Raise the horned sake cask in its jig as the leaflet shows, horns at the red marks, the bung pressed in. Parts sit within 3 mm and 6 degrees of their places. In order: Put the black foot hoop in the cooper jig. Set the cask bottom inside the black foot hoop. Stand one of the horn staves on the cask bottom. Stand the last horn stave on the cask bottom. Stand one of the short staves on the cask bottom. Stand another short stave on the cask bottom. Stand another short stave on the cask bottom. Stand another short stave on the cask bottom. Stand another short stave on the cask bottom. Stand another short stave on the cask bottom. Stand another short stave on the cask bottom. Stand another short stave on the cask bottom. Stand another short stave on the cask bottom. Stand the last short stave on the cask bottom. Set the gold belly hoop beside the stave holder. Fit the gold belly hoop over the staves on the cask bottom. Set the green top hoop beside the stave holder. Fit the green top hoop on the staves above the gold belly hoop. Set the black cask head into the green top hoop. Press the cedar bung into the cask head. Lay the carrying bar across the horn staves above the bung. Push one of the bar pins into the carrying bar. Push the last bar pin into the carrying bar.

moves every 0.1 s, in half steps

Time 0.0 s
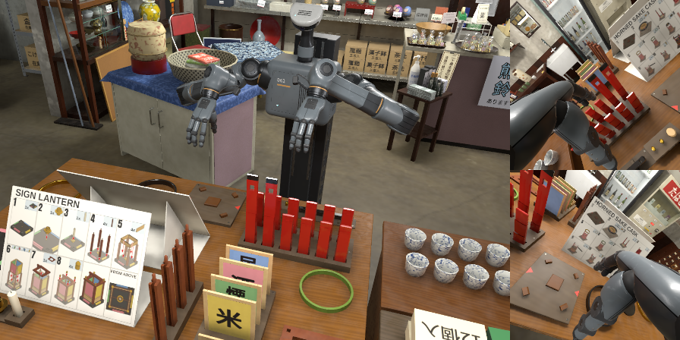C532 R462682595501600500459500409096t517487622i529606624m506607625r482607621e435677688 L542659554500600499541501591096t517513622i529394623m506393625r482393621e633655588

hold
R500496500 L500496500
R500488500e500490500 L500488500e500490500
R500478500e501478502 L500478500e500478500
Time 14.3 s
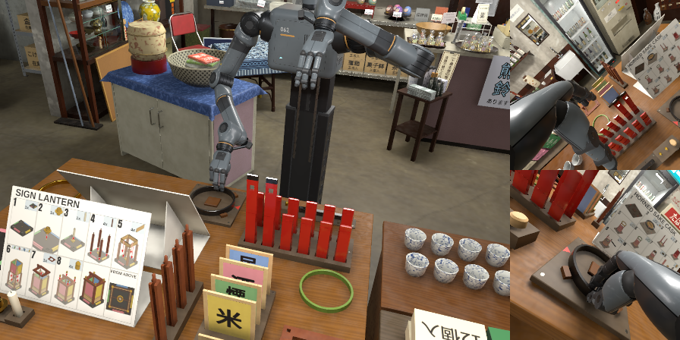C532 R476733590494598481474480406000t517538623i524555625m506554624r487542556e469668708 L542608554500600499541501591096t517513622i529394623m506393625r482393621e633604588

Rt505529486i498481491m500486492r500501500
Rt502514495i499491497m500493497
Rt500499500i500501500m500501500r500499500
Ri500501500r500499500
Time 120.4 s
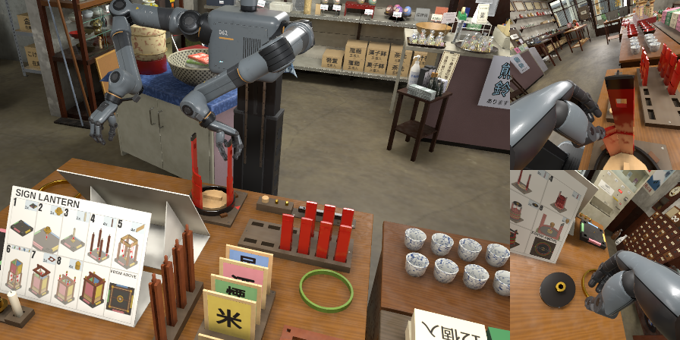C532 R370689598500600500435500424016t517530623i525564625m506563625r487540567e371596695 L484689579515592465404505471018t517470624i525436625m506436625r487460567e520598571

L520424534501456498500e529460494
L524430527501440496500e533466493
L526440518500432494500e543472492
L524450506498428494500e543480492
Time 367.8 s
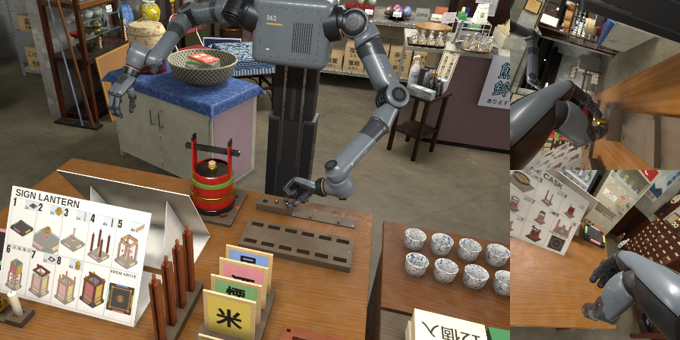C532 R383672623500600500440500420038t517519623i526574625m506574624r487540567e436602721 L537728563435575489546528416003t516467623i525439625m506456575r487459567e623639595

Li500505500
Lt501497500i500501500
Lt501500500i500501499
Lt501497499i499505498m500500499r500500499
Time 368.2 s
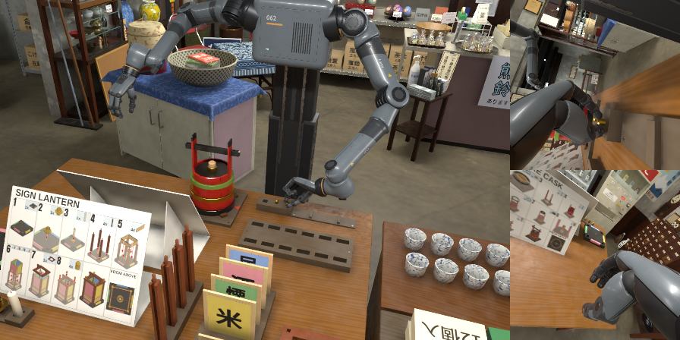C532 R383672623500600500440500420038t517519623i526574625m506574624r487540567e436602721 L537728563435575489546528416001t516466623i525440625m506456575r487459567e623639595

Lt502493498i499509497m500500497r500500497
hold
Lt502494498i500506498m500500497r500500497
Lt502497499i500503499m500500497r500500497
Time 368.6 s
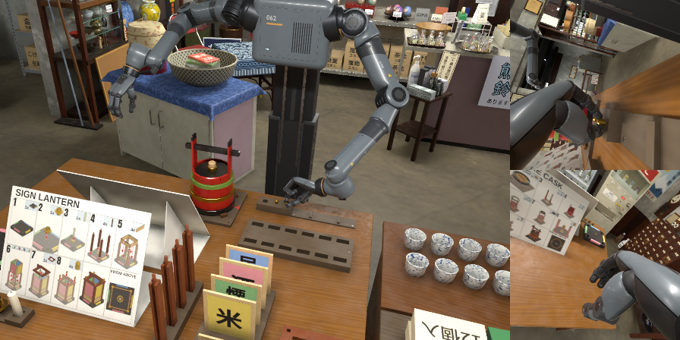C532 R383672623500600500440500420038t517519623i526574625m506574624r487540567e436602721 L537728564435575489546528416000t516465623i524442624m506456572r487459564e623639595

Lm500500497r500500497
Lm500500497
Lr500499499
hold
hold
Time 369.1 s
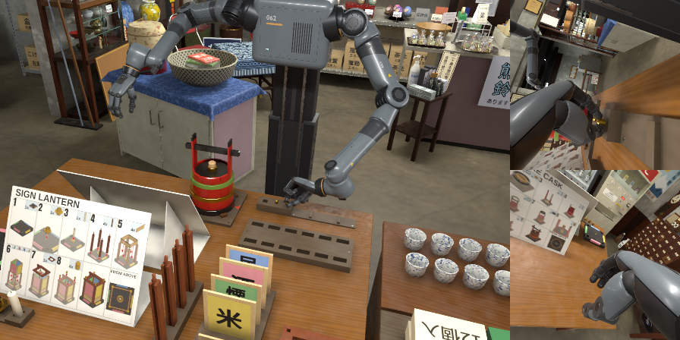C532 R383672623500600500440500420038t517519623i526574625m506574624r487540567e436602721 L537728564435575489546528416000t516465623i525442625m506456568r487459561e623639595

L500496500
L500488500
L500476500
L500466500
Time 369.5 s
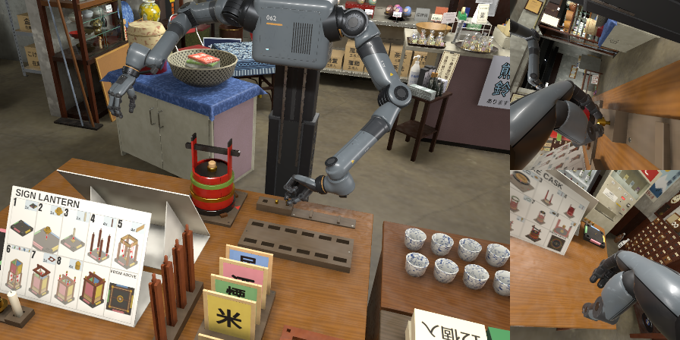C532 R383672623500600500440500420038t517519623i526574625m506574624r487540567e436602721 L537725563435575489547528416000t516465623i525442625m506456568r487458561e625638595

L496456501e525478493
L489446499500502500500e524474489
L473428498500504500500e519470482
L459410499500508500500e511466476
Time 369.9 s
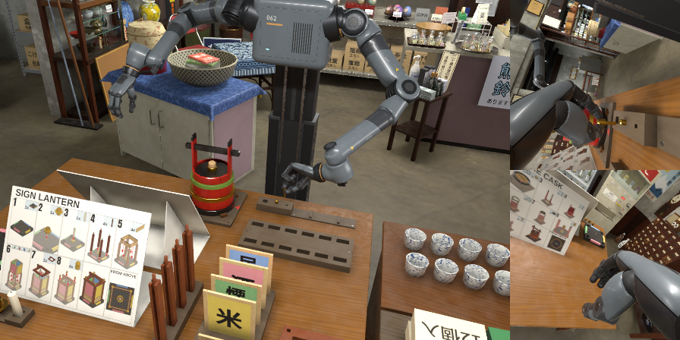C532 R383672623500600500440500420038t517519623i526574625m506574624r487540567e436602721 L533711564435576490545528415000t516465623i525442625m506456568r487458561e630633593

L445396498500512500500e502464468
L436390500501516502500e491466459
L432388498501518502500t500497499i500503499m500500501
L428390499500522500500
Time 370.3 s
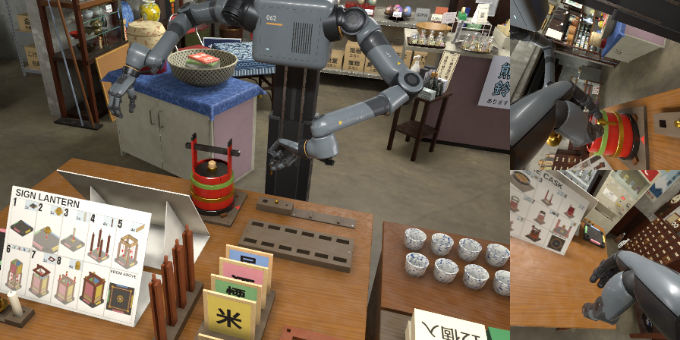C532 R383672623500600500440500420038t517519623i526574625m506574624r487540567e436602721 L519687564435576498534528410000t516466623i525442624m506456569r487458561e628625584

L422394498500528500500
L416400497500532500500e423478441
L411412497501536502500e402478440
L409430498501538502500e385482448
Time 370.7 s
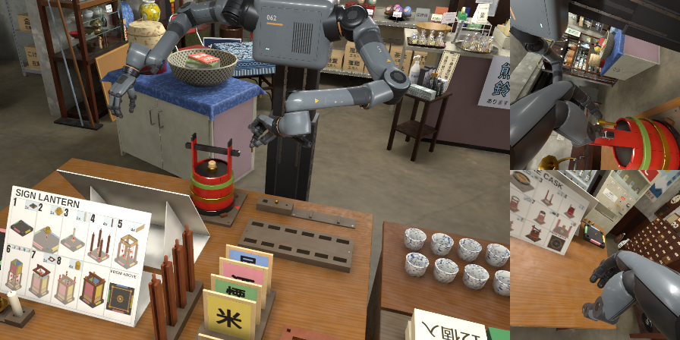C532 R383672623500600500440500420038t517519623i526574625m506574624r487540567e436602721 L501667564436575515511528405000t516466623i525442624m506456569r487458561e612621572

L422464501501530502500e397490467
L440492504500518500500
L465508504500508500500
L485510504
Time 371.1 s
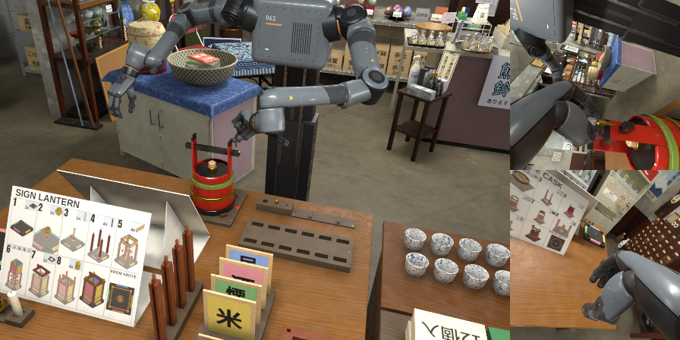C532 R382672623500600500440500420038t517519623i526574625m506574624r487540567e436602721 L490665565439575523499528404000t516466623i525442624m506456569r487458561e594620567

L497508502
hold
hold
hold
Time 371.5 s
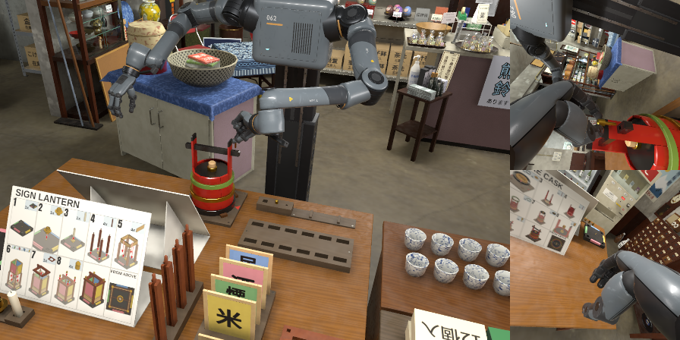C532 R383672623500600500440500420038t517519623i526574625m506574624r487540567e436602721 L490666565438575523499528404000t516466623i525442624m506456569r487458561e594620568

L498500501497500500500
L498502501
L497504500496500498500
L496504501495500497500
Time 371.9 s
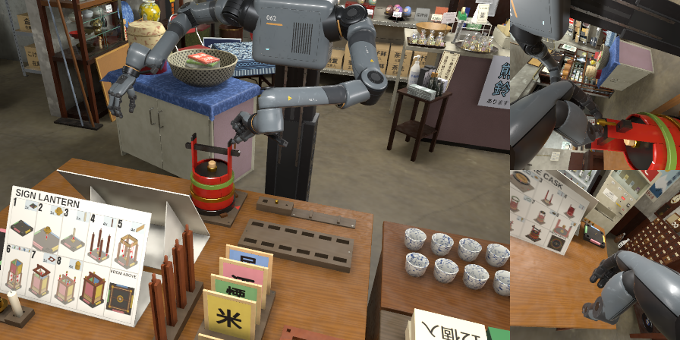C532 R383672623500600500440500420038t517519623i526574625m506574624r487540567e436602721 L489667565439576521500526403000t516466623i525442624m506456569r487458561e593620567

L496504501496500498500
L498502501497500500500
L498500501497500500500
L500500500
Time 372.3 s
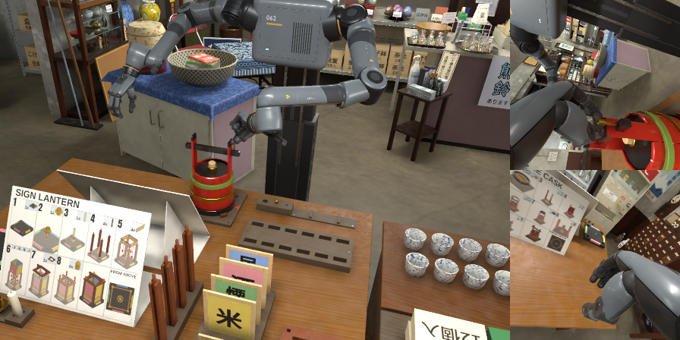C532 R382672623500600500440500420038t517519623i526574625m506574624r487540567e436602721 L488667565440577519500523403000t516466623i525442624m506456569r487458561e593620567

hold
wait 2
L500502500
L500506500
L500506500501500502500
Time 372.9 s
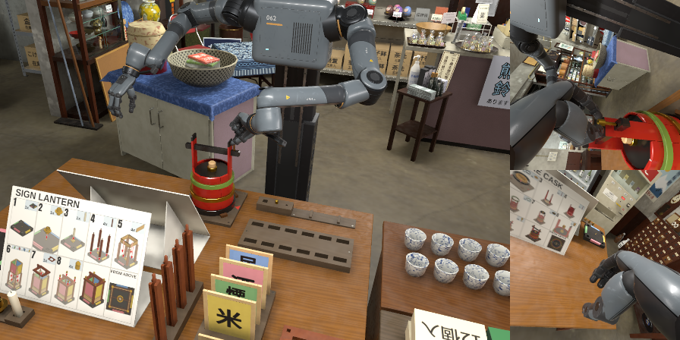C532 R383672623500600500440500420038t517519623i526574625m506574624r487540567e436602721 L488668565439577519500523403000t516466623i525442624m506456569r487458561e593620567

L500506500
hold
L501504502
hold
